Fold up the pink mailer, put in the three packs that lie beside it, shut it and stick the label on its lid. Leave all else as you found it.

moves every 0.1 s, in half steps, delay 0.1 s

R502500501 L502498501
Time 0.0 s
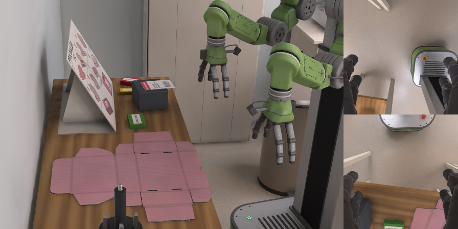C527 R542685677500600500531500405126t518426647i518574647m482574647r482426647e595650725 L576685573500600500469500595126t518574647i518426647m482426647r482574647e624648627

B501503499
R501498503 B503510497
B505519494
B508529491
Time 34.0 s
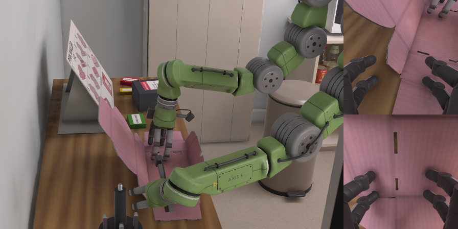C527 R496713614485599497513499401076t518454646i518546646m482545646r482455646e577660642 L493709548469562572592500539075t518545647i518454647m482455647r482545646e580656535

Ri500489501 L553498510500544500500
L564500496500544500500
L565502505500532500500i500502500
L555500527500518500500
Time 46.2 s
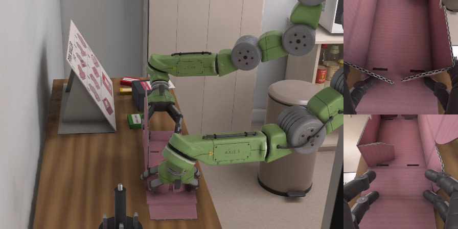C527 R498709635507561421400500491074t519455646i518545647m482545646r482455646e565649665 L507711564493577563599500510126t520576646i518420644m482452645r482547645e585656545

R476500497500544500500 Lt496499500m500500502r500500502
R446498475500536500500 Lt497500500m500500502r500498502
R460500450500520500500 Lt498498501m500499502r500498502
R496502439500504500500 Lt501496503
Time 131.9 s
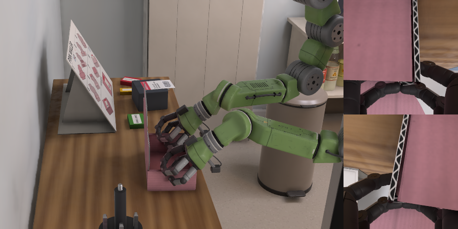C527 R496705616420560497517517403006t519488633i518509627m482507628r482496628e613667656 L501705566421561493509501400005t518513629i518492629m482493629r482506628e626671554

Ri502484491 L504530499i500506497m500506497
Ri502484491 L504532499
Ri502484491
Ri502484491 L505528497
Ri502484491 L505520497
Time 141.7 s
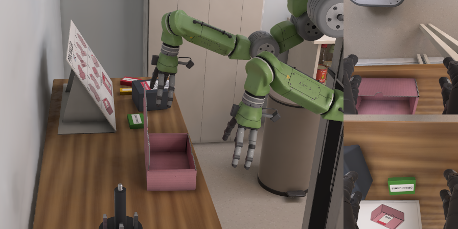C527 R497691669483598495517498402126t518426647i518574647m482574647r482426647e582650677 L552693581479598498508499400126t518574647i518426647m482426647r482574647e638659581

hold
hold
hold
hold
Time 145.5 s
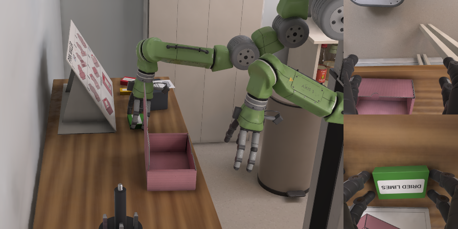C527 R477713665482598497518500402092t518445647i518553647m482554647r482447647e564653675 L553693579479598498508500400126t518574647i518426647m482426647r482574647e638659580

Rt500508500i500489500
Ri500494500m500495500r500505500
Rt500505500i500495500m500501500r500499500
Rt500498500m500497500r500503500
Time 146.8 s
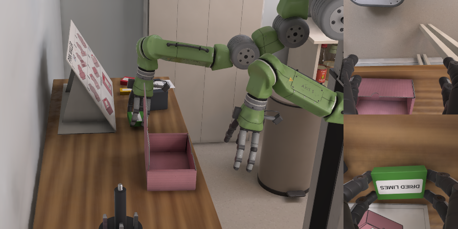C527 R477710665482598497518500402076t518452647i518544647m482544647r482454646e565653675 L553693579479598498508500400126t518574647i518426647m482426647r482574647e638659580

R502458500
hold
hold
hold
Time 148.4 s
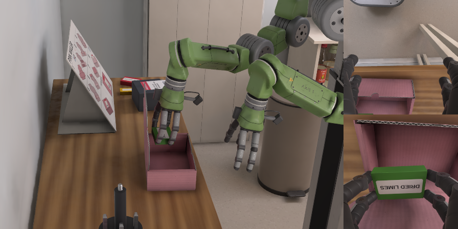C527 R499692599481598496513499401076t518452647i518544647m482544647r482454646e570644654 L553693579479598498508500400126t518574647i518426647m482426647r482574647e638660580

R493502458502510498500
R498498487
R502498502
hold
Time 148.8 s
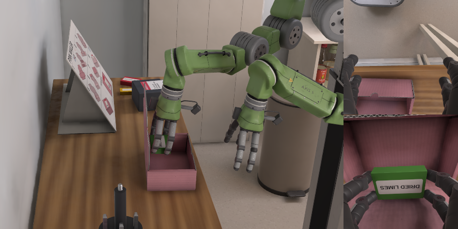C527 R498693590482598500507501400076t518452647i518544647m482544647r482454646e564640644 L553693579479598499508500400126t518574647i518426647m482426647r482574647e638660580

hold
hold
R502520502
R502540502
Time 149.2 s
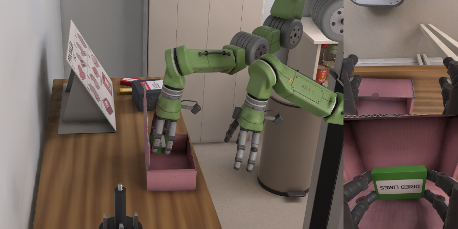C527 R497693591481598499507500400076t518452647i518544647m482544647r482454646e564640645 L553693579479598499508500400126t518574647i518426647m482426647r482574647e638660580

R504554503
R502556502
R502552502
R502542500
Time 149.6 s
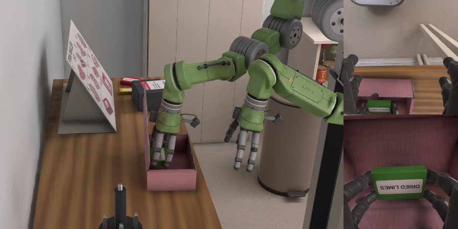C527 R498705591482598499507500400076t518452647i518544647m482544647r482454646e564644645 L553693579479598499508500400126t518574647i518426647m482426647r482574647e638660580

R502532500
R504526503r500512500
R502514502
hold
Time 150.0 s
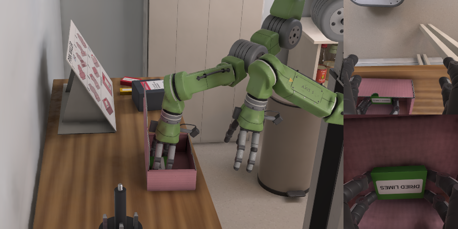C527 R498712591482598499507500400076t518452647i518544646m482544647r482453647e564646645 L553693579479598499508500400126t518574647i518426647m482426647r482574647e638660580

hold
Rt500503500i500494500m500494500r500509500 Lt501497500i500503500m500503500r500497500
Rt500501500i500498500m500498500r500503500 Lt501492500i500509500m500509500r500491500
Rt500499500i500501500m500501500r500499500 Lt500488500i500512500m500512500r500488500
Rt500498500i500501500m500501500r500499500 Lt500489500i500511500m500511500r500489500
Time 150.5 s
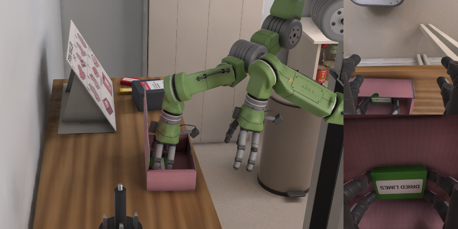C527 R498712591482598499507500400077t518452647i518544646m482545647r482453647e565646645 L553693579479598499508500400121t519568647i518432647m482432647r482568647e638660580

Rt500498500i500502500m500502500r500498500 Lt500492499i500511499m500510499r500490499
Rt500498500i500503500m500502500r500498500 Lt500495500i500511500m500510500r500490500
Rt500495500i500508500m500507500r500494500 Lt500496500i500511500m500511500r500489500
Rt500490500i500516500m500512500r500490500 Lt500494500i500512500m500512500r500488500
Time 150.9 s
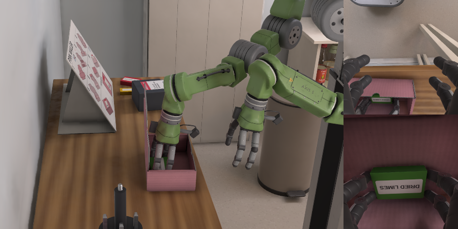C527 R498712591482598499507500400081t518449647i518546646m482547647r482450647e565646645 L553693579479598499508500400096t519558647i518446647m482445647r482555647e638660580

Ri500520500m500513500r500490500 Lt500493500i500512500m500511500r500489500
Ri500518499 Lt500492500i500512500m500511500r500489500
Ri500512499 Lt500491500i500512500m500512500r500488500
Ri500500499 Lt500491500i500512500m500512500r500488500
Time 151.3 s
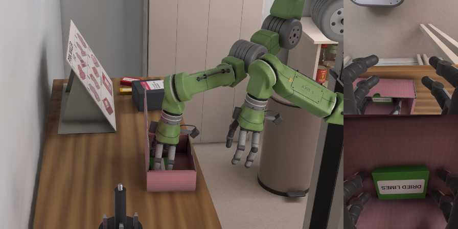C527 R498713591482598499507500400110t518440647i518566646m482560647r482440647e565646645 L553693579479598499508500400074t519550647i518459647m482458647r482542647e638660580

Ri500494501 Lt500491500i500505500m500510500r500490500
Ri500493501 Lt500491500i500505500m500505500r500495500
Ri500495501 Lt500489500m500503500r500497500
Lt500498500i500505499m500504499r500496499
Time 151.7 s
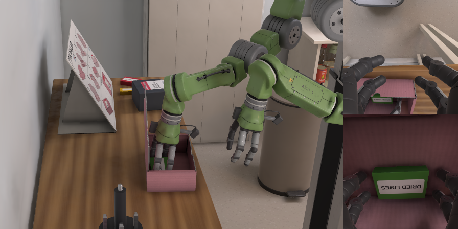C527 R498713591482598499507500400107t518440647i518562647m482560647r482440647e565646645 L553693579479598499508500400055t519538647i518468647m482468647r482532647e638660580

Lt500496499i500510498m500510498r500490498
Ri500499500 Lt500496500i500501500m500501500r500499500
Lt500496500i500502500m500502500r500498500
Lt500497500i500495501m500495501r500505501
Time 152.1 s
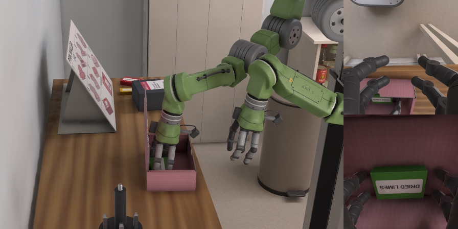C527 R498712591482598499507500400105t518439647i518561647m482560647r482440647e565646645 L553693579479598499508500400043t519532646i518474646m482473646r482526646e638660580

hold
R502498502 Lt500499500
R502492502 Li500499500m500499500
R502478500
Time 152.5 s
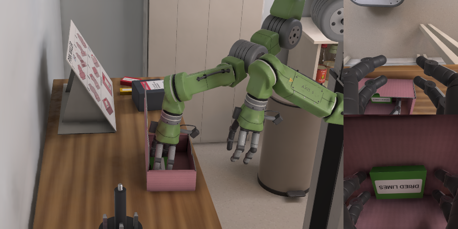C527 R498712591482598499507500400105t518440647i518561647m482560647r482440647e565646645 L553693579479598499508500400045t519531646i518470647m482470647r482530647e638660580

R502460500
R502438502
R502424511502500500500
R507430554507496507500
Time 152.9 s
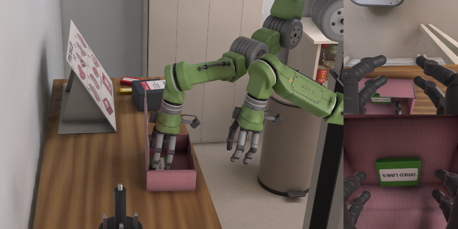C527 R498702591481598499507500400105t518440647i518560647m482561647r482440647e565644645 L553693579479598499508500400045t519530647i518470646m482470647r482530647e638660580

R511446601514492515500
R513454634519488520500
R512454644519488521500
R505458647517484517500
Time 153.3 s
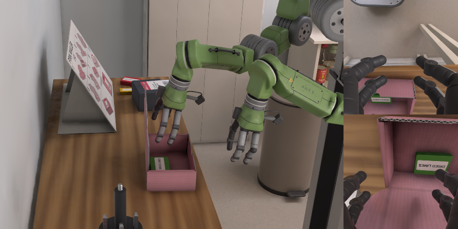C527 R499690613470595506513511401105t518440647i518560647m482561647r482440647e573645656 L553693579479598499508500400045t519530647i518470646m482470647r482530647e638660580

R496464650514478511500
R482476651506470501500
R469488653499462494500
R462494652494458487500
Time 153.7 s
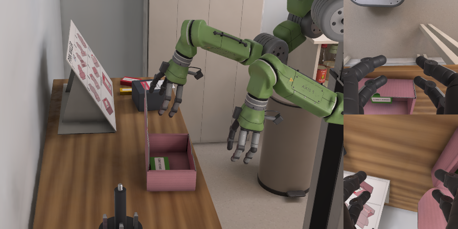C527 R497684644464593505531517406105t518440647i518560647m482561647r482440647e585649671 L553693579479598499508500400045t519530647i518470646m482470647r482530647e638660580

R458498651491456484500
R456500651491454482500
R456502649491454482500
R456500649493454484500
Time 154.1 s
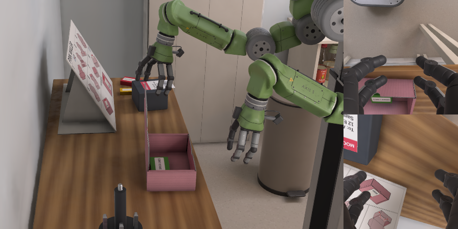C527 R488683676477596487562504422105t518440647i518560647m482561647r482440647e578647678 L553693579479598499508500400045t519530647i518470646m482470647r482530647e638660580

R456502649495456485500
R456510647502460486500
R459520643510466490500
R462530639517472493500
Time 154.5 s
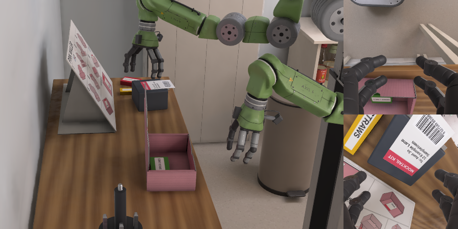C527 R479685707494598479583494445105t518440647i518560647m482561647r482440647e557639693 L553693579479598499508500400045t519530647i518470646m482470647r482530647e638660580

R462538638523476496500
R465542634527478499500
R466540628528478501500
R472532605524482500500
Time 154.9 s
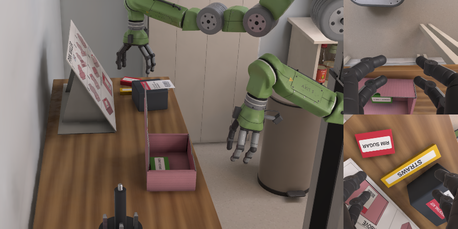C527 R471694737501600492592496461105t518440647i518560647m482561647r482440647e541634706 L553693579479598498508500400045t519530647i518470646m482470647r482530647e638660580

R477522575520486501500
R487512538
R496504510508498501500
hold
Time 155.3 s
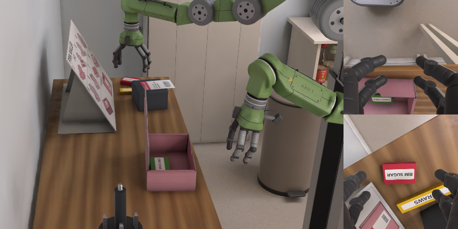C527 R467698752501600502595499468105t518440647i518560647m482561647r482440647e534629714 L553693579479598498508500400045t519530647i518470646m482470647r482530647e638660580

hold
hold
hold
R501498496
R501498494
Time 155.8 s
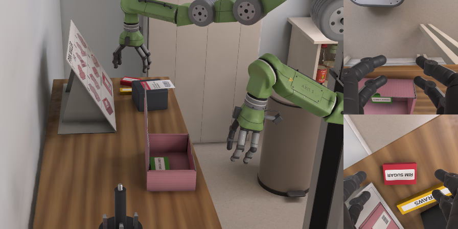C527 R467698752501600503595500468105t518440647i518560647m482561647r482440647e534629713 L553693579479598498508500400045t519530647i518470646m482470647r482530647e638660580

hold
hold
hold
R499524496t500503500i500498500m500498500r500502500
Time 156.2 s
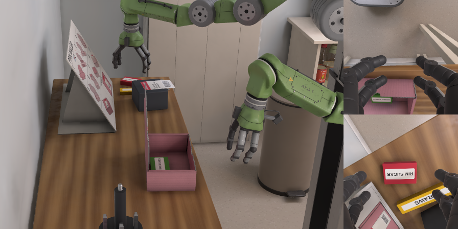C527 R467698751501600504595500468105t518440647i518560647m482561647r482440647e534630713 L553693579479598498508500400045t519530647i518470646m482470647r482530647e638660580

R497552491500498500500t500505500i500495500m500496500r500504500
R499560492r500504500
R498552498t500503500i500495500m500496500r500505500
R500540500t500502500i500496500m500496500r500505500
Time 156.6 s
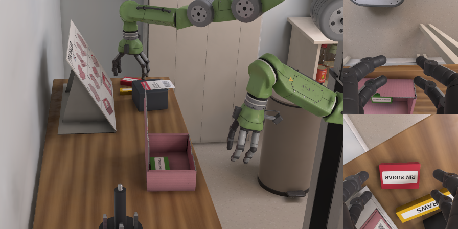C527 R466707750501600503595500469097t518444647i518557647m482558647r482443647e533630713 L553693579479598498508500400045t519530647i518470646m482470647r482530647e638660580

R502526498m500496500e491476507
Rt500502500i500498500e495484503
R502500498t500500501i500497500m500498500r500503500
Rt500504500i500491500m500492500r500509500
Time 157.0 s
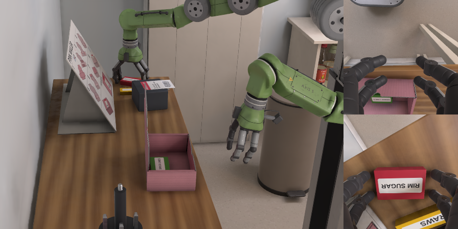C527 R466714750501600503595500469092t518446647i518553647m482554647r482447647e530625714 L553693579479598498508500400045t519530647i518470646m482470647r482530647e638659580

Rt500499500i500499500m500499500r500501500
Rt500505499i500495500m500494500r500505500
Rt500500499i500504500m500503500r500495500
R504496499m500504500
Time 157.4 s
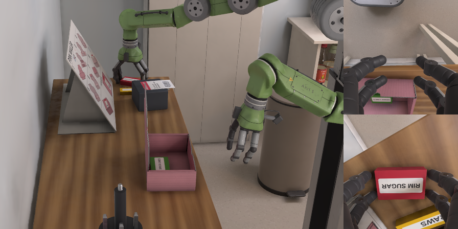C527 R466714750501600503595500469086t518447647i518549647m482550647r482451647e530625714 L553693579479598498508500400045t519530647i518470646m482470647r482530647e638659580

Rt500498500i500504500
R504496499m500502500
hold
hold
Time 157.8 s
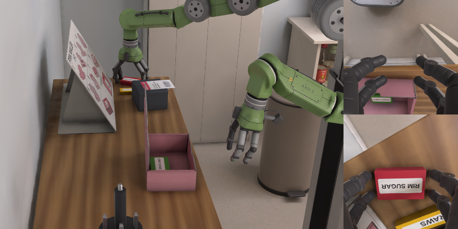C527 R466714750501600503595500469089t518447646i518552647m482553647r482448647e531626714 L553693579479598498508500400045t519530647i518470646m482470647r482530647e638659580

hold
Rt500508500i500495500m500495500r500505500
Rt500513500i500489500m500490500r500511500
Ri500488500m500489500r500512500
Rt500497500i500499500m500499500r500501500
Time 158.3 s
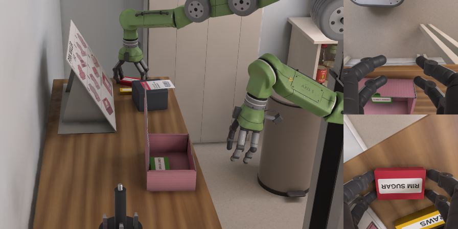C527 R466714750501600503595500469074t518456646i518546647m482547647r482454647e531626714 L553693579479598498508500400045t519530647i518470646m482470647r482530647e638659580

Rt500499500i500495500m500497500r500503500
Rt500503500i500491500m500493500r500507500
Rt500505500
Rt500508500i500488499m500489499r500512499
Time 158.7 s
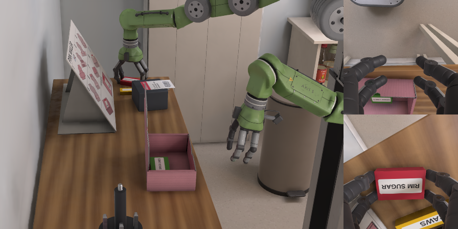C527 R466714750501600503595500469072t518455647i518543647m482544647r482456647e531626714 L553693579479598498508500400045t519530647i518470646m482470647r482530647e638659580

R502492498m500490499e506510499
R502482498e511516496
R502466498e511518494
R503444496
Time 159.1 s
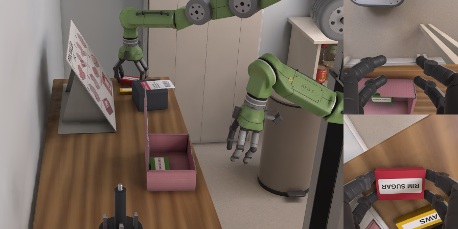C527 R466711750501600504595500469070t518456647i518543647m482543647r482457647e532628714 L553693579479598498508500400045t519530647i518470646m482470647r482530647e638659580

R505446497
R505470497
hold
hold
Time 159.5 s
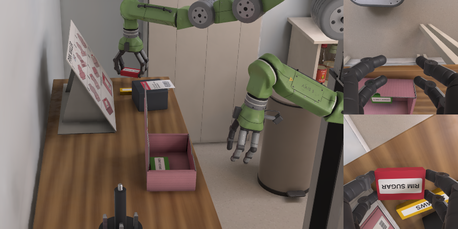C527 R467703750501600504595500469070t518456647i518543647m482543647r482457647e534631712 L553693579479598498508500400045t519530647i518470646m482470647r482530647e638659580

hold
hold
R513476462496508497500
R524454421493518493500
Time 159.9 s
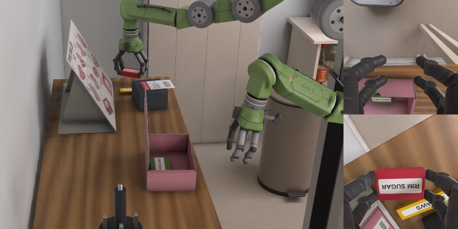C527 R467703750501600503595500468070t518456647i518543647m482543647r482457647e534631713 L553693579479598498508500400045t519530647i518470646m482470647r482530647e638659580

R531440390494526489500
R537432370492530486500
R540436361490530488500
R545450360492530490500
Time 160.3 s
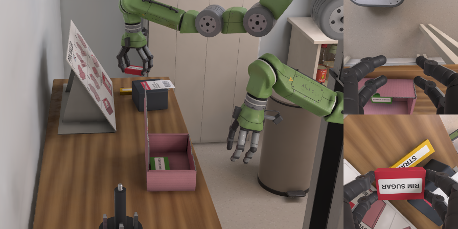C527 R473691725508600497587492451070t518456647i518543647m482543647r482457647e539635702 L553693579479598498508500400045t519530647i518470646m482470647r482530647e638659580

R547472356495530493500
R550490352497530495500
R550502350498528498500
R552510351500528500500
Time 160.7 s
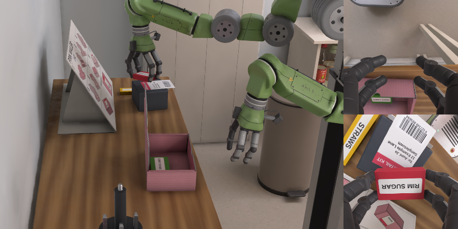C527 R483686695509599493574488434070t518456647i518543647m482543647r482457647e551635688 L553693579479598498508500400045t519530647i518470646m482470647r482530647e638659580

R553512349502528502500
R552512351502528502500
R552512353502528502500
R550514350502528502500
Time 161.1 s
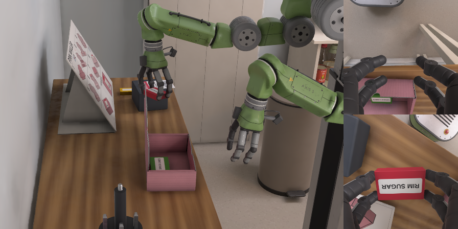C527 R494688663506600494559492420070t518456647i518543647m482543647r482457647e565637676 L553693579479598498508500400045t519530647i518470646m482470647r482530647e638659580

R548512350502530500500e526510458
R544510349502532500500e512512455 Le498502500
R541508347502534500500e499500449
R539506346504536499500e490486439
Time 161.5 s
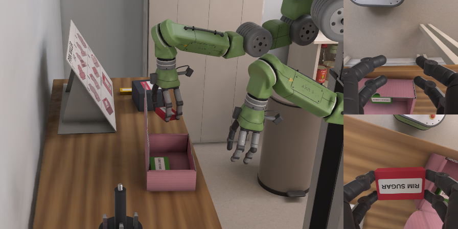C527 R503691632503600496540495408070t518456647i518543647m482543647r482457647e571639667 L553693579479598498508500400045t519530647i518470646m482470647r482530647e638660580

R537504348504536499500e482478430
R536504352504536499500e478476425
R529504377504530501500e481478432
R524502411502522500500e487482447
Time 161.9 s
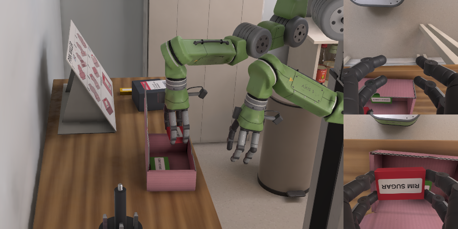C527 R510693601504600500515500401070t518456647i518543647m482543647r482457647e567635652 L553693579479598498508500400045t519530647i518470646m482470647r482530647e638659580

R514498452500512500500e493490472
hold
hold
hold
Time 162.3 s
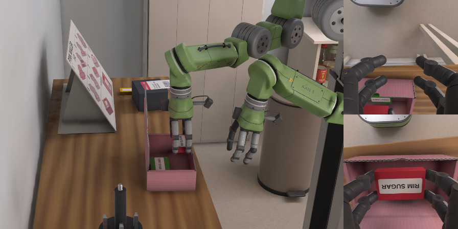C527 R512693592504600501507501400070t518456647i518543647m482543647r482457647e565632645 L553693579479598499508500400045t519530647i518470646m482470647r482530647e638659580

hold
hold
R500500502
hold
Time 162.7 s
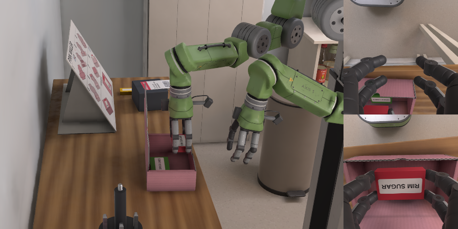C527 R512693592504600501507501400070t518456647i518543647m482543647r482457647e565633645 L553693579479598499508500400045t519530647i518470646m482470647r482530647e638659580

hold
hold
R500524498
R501550496500502500500
R502566498
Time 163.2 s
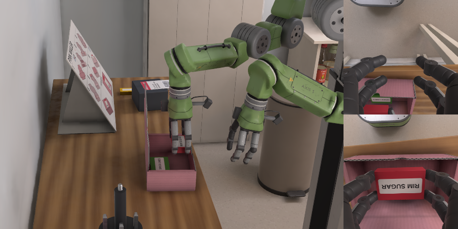C527 R512695591504600501507501400070t518456647i518543647m482543647r482457647e565633645 L553693579479598499508500400045t519530647i518470646m482470647r482530647e638659580

R502566500
R502558502498500502500
R500542502
R493526503
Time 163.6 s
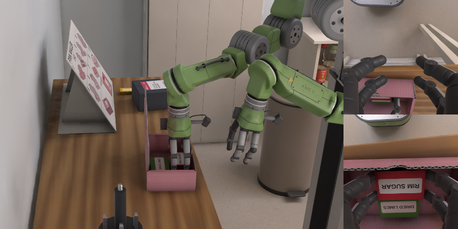C527 R512709591504600501506501400070t518456647i518543647m482543647r482457647e564639644 L553693579479598499508500400045t519530647i518470646m482470647r482530647e638659580

R486512502
R490504500
hold
hold
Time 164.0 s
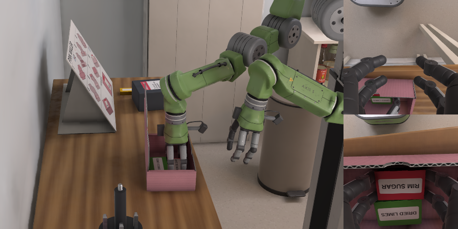C527 R510713591504600500506500400070t518456647i518543647m482543647r482457647e563640644 L553693579479598499508500400045t519530647i518470646m482470647r482530647e638659580

hold
hold
hold
R504500503
hold
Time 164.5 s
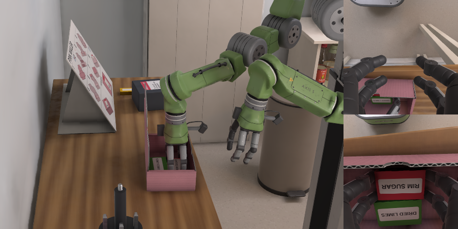C527 R510713591503600500506500400070t518456647i518543647m482543647r482457647e563640644 L553693579479598499508500400045t519530647i518470646m482470647r482530647e638659580

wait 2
Rt500503500i500495500m500495500r500506500
Rt500499500i500500501m500500501r500500501
Ri500501500m500501500r500499500
Rt500498500i500501500m500502500r500498500
Rt500498500i500502500m500502500r500498500
Rt500497500i500503500m500503500r500497500
Rt500492500i500509500m500509500r500492500
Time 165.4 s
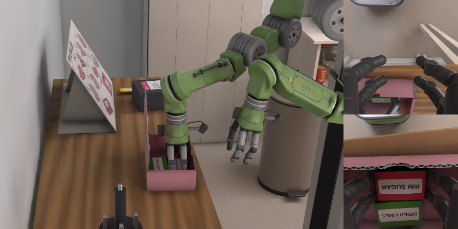C527 R510713591503600500506500400075t518454647i518545647m482545647r482454647e563640644 L553693579479598499508500400045t519530647i518470646m482470647r482530647e638659580

Rt500487500i500514500m500517499r500487500
Rt500486499i500515499m500521498r500486499
Rt500490499m500514498
Rt500496500m500504500
